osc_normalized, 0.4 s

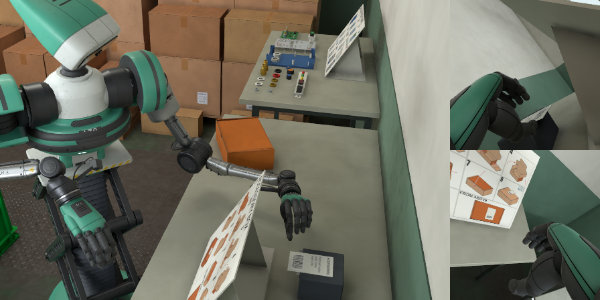R 481 -120 182, 12 3 -99, 96 25 12, 68, tips 15 6 124, 21 88 125, 4 88 126, -12 89 121, -27 90 109. L 589 373 109, 72 -44 -53, -46 27 -85, 37, tips 15 -21 124, 21 -73 125, 4 -74 125, -12 -72 122, -27 -75 109. Base. Camera 1427 -386 993, -73 47 -49, 53 84 2

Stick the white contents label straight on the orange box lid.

[0.000, 0.000, 0.000, 0.000, 0.000, 0.000, -0.42, 0.000, 0.000, 0.000, 0.000, 0.000, 0.000, 0.000, 0.000, 0.000, 0.000, 0.000, 0.000, 0.000, 0.000, 0.000, 0.212, -0.138, -0.117, -0.022, -0.038, 0.009, 0.35, -0.001, -0.002, -0.003, 0.000, 0.005, 0.006, 0.000, 0.018, 0.000, 0.000, 0.000, 0.000, 0.000, 0.000, 0.000, 0.000, 0.000, 0.000]
